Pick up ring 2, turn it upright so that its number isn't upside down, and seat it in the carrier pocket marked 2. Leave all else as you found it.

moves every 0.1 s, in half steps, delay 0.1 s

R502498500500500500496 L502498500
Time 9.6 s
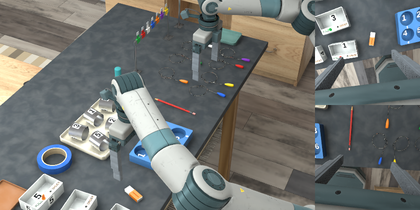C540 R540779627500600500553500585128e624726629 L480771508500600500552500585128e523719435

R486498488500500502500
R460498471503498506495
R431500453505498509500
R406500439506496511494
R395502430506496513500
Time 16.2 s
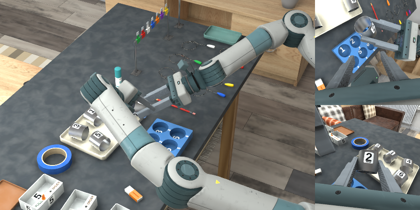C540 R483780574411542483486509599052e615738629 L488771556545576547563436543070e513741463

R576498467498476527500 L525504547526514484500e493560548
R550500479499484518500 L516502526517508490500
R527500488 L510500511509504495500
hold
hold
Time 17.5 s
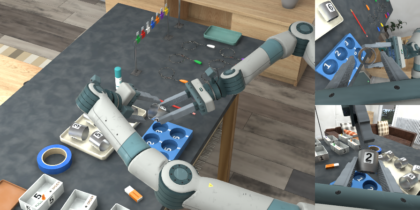C540 R497780567409526468469506595052e625756642 L492772565558561554559423525070e511752470

hold
hold
L513512508
L525526519
L531534520e492536497
L528528514
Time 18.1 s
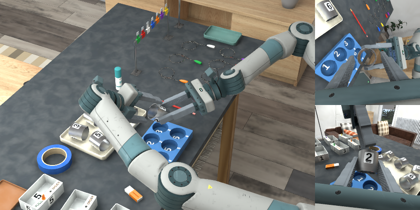C540 R497780567409526468469506595052e625756642 L494775567558561554559423525070e511753469

L519516507
hold
hold
L504498499500500500460
L504498497500500500460
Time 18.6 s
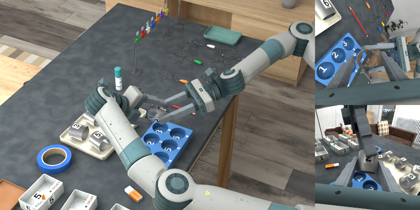C540 R497780567409526468469506595052e625756642 L497778569558561554559423525070e510757468

L504498497500500500460
L504498497500500500490
L504498499500500500490
L502498500500500500490
hold
hold
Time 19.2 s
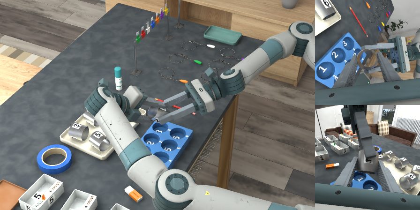C540 R497780567409526468469506595052e625756642 L497778569558561554558423525052e510757467

hold
hold
hold
R502498500500500500517
hold
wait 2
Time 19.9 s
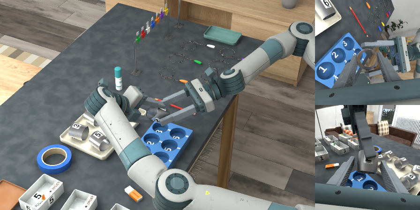C540 R497780567409526468469506595069e625756642 L497778569558561554558423525052e510757468

R517494504
R544488514
R566480523 L502502500499500508500
R575478528500500498500e568472527 L501512504495500521500
R570480526 L499520506491500536500
R564482523501498496500 L495526507488500542500
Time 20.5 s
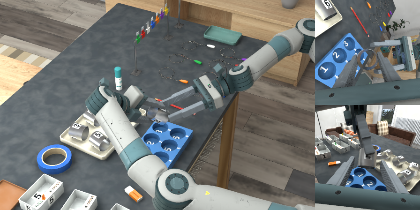C540 R505778571409526468469507595069e633754645 L497779569555564553562425526052e510756467

R560486524501498494500 L493530507488500544500
R556486524503498493500 L491530505488500544500
R552488525503500493500 L491530505488500546500
R548488524503500493500 L490528503488500546500
R544490522 L492530501488500546500e508466497
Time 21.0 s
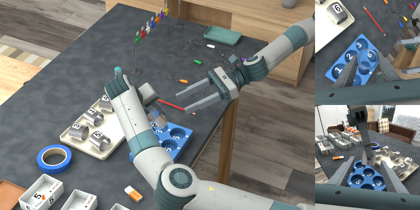C540 R518775576410530468469507595069e646747649 L495785571532582547581451531052e511749465

R540492523501500494500 L490530501488500544500e510466497
R537494521501498494500 L490530499488500544500
R533494520503498493500 L490530497488500544500
R527496518503500493500 L492530497490500540500
R520496513 L493528497491500534500
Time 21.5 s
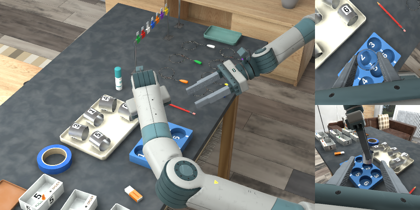C540 R526774581411534468468507595069e656740649 L493792572503592538592483534052e513742464

R514498510 L495522497495500525500
hold
hold
hold
hold
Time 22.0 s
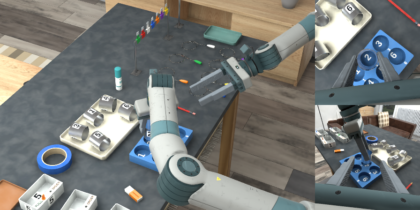C540 R528773584412536469469507595069e660737649 L492797571487593535594500535052e514740463

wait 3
R501498496 L500498498
hold
L500496498
hold
hold
L502508502
L504518501
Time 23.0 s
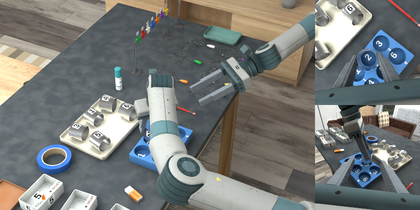C540 R528773583412536469469507595069e659737649 L491797571487593535594500535052e514740463

L504526501498500500500
R500498498 L502526500
L502530500e497514508
L502534498e496514503
L502532498
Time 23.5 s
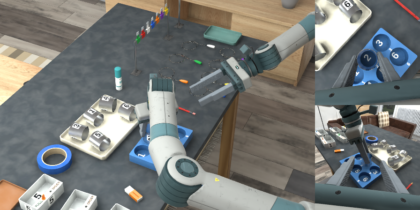C540 R528773583412536469469507595069e659737649 L492803572487593534594500535052e513742464

L502526498
hold
hold
hold
L500498498
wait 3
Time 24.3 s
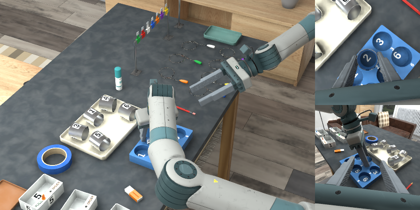C540 R528773583412536469469507595069e659737649 L492807572487593534594500535052e512744464

L502498498502500500523
hold
hold
hold
L502492498
L503466495
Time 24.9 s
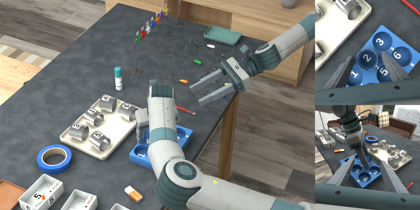C540 R528773583412536469469507595069e659737649 L492807572487593535594500535075e512744464

L503432492
L506398487e516454498
L507380481e520444499
L509378480e522444499
L508392483e519454503
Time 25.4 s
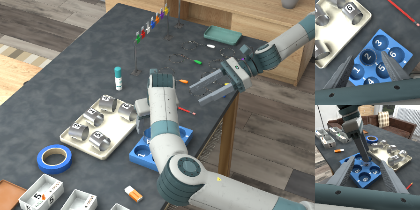C540 R528773583412536469469507595069e659737649 L492793570487593535594500535075e514737462

L506430487
L503464492
L501488496
hold
hold
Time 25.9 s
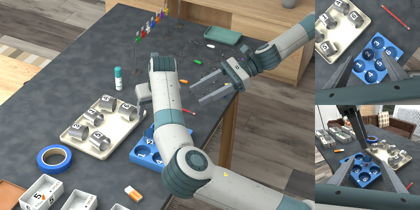C540 R528773583412536469469507595069e659737648 L493779568487593535594500535075e517731462

hold
hold
hold
hold
hold
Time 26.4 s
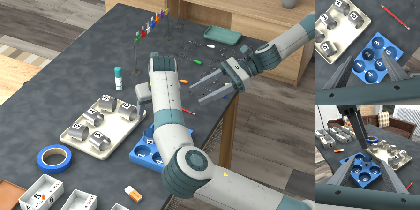C540 R528773583412536469469507595069e659737648 L493779568487593535594500535075e517731462

hold
hold
hold
hold
hold
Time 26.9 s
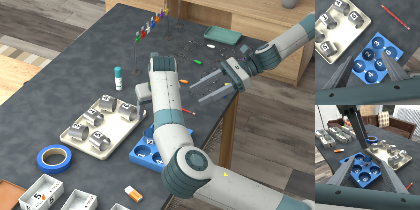C540 R528773583412536469469507595069e659737648 L493779568487593535594500535075e517731462

done
